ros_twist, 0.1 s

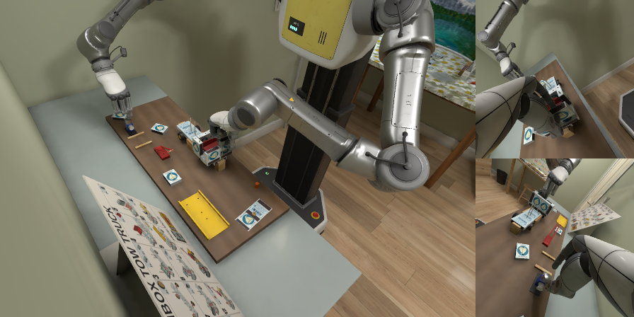R 642 -297 949, 0 4 -100, 4 100 4, 15, tips 15 29 134, 17 73 136, 7 47 80, -11 44 71. L 474 36 968, 0 -4 -100, -7 100 -4, 1, tips 18 -39 122, 20 -63 123, 7 -49 68, -11 -46 60. Base. Camera 879 525 1535, -49 -51 -70, -77 64 7

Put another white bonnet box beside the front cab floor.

right_twist: {linear: {x: 0.000, y: 0.000, z: 0.000}, angular: {x: 0.00, y: 0.00, z: 0.00}}
right_gripper: {position: 0.014}
right_thumb: {thumb_x: 0.000, thumb_y: 0.000, thumb_z: 0.000}
right_index: {index_x: 0.000, index_y: 0.000, index_z: 0.000}
right_middle: {middle_x: 0.000, middle_y: 0.000, middle_z: 0.000}
right_ring: {ring_x: 0.000, ring_y: 0.000, ring_z: 0.000}
left_twist: {linear: {x: 0.000, y: -0.002, z: -0.012}, angular: {x: 0.00, y: 0.00, z: 0.00}}
left_gripper: {position: 0.000}
left_thumb: {thumb_x: 0.011, thumb_y: -0.012, thumb_z: -0.011}
left_index: {index_x: 0.000, index_y: 0.000, index_z: 0.000}
left_middle: {middle_x: 0.000, middle_y: 0.000, middle_z: 0.000}
left_ring: {ring_x: 0.000, ring_y: 0.000, ring_z: 0.000}
cmd_vel: {linear: {x: 0.000, y: 0.000}, angular: {z: 0.00}}
